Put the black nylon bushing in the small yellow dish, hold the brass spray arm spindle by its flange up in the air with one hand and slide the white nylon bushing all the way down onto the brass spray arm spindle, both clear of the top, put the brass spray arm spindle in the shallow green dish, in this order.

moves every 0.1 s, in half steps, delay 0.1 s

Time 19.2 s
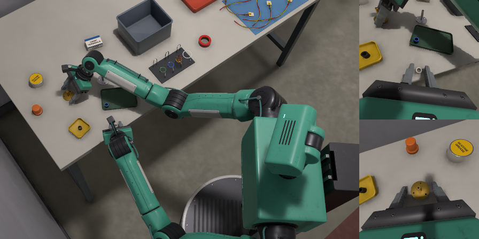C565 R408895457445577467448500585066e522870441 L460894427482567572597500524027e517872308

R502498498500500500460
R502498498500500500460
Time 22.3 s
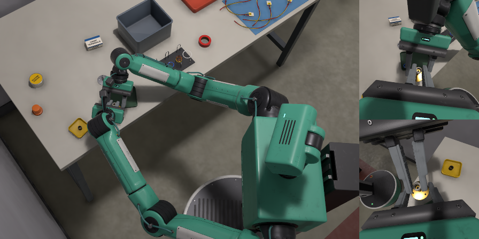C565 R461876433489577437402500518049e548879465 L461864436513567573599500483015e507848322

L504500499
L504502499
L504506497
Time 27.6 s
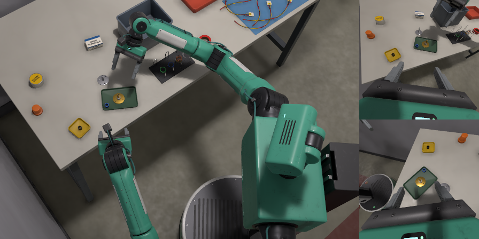C565 R468863469473577442409500542080e566862492 L462857403487567573598500518080e507862289

hold
hold
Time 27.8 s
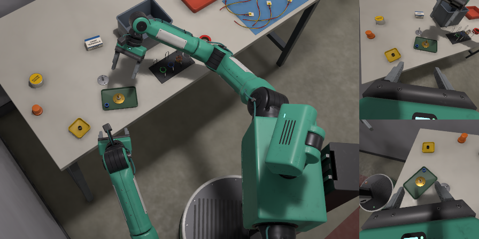C565 R468863469473577442409500542080e566862492 L462857403487567573598500518080e507862289

hold
hold
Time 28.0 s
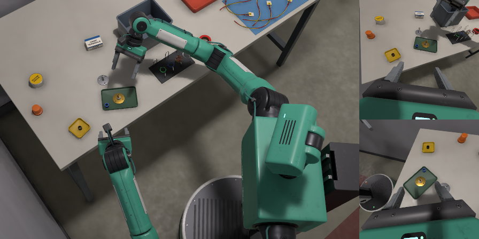C565 R468863469473577442409500542080e566862492 L462857403487567573598500518080e507862289

hold
hold
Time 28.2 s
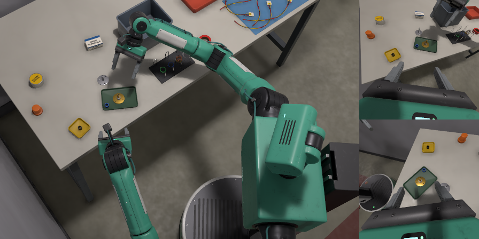C565 R468863469473577442409500542080e566862492 L462857403487567573598500518080e507862289

hold
hold
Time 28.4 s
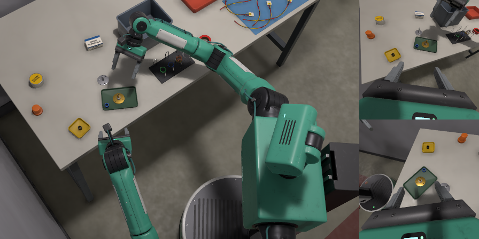C565 R468863469473577442409500542080e566862492 L462857403487567573598500518080e507862289

done
